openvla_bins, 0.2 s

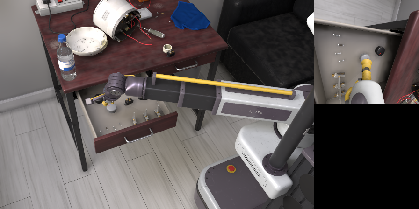R -212 -5 1370, -35 35 87, -64 -76 5, 40. Camera 1155, 6 -64 -76

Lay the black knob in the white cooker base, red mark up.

114 116 162 131 146 120 255
